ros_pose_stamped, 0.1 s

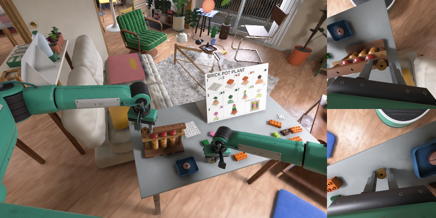R 523 -190 776, -1 1 -100, -19 98 1, 26. L 542 144 960, 0 0 -100, 9 100 0, 46. Base. Head 7 47. Camera 135 10 1550, 67 8 -74, 12 -99 0
right_pose: {position: {x: 0.5228, y: -0.1899, z: 0.7762}, orientation: {x: 0.097, y: -0.995, z: -0.004, w: 0.004}}
right_gripper: {position: 0.0261}
left_pose: {position: {x: 0.5420, y: 0.1441, z: 0.9598}, orientation: {x: -0.047, y: -0.999, z: 0.001, w: 0.001}}
left_gripper: {position: 0.0463}
base: {forward: 0.0000, left: 0.0000, turn_left: 0.000}
head: {pan: 0.122, tilt: 0.822}

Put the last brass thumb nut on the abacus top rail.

right_pose: {position: {x: 0.5227, y: -0.1900, z: 0.7822}, orientation: {x: 0.097, y: -0.995, z: -0.004, w: 0.003}}
right_gripper: {position: 0.0001}
left_pose: {position: {x: 0.5421, y: 0.1439, z: 0.9789}, orientation: {x: -0.046, y: -0.999, z: 0.001, w: 0.001}}
head: {pan: 0.119, tilt: 0.823}
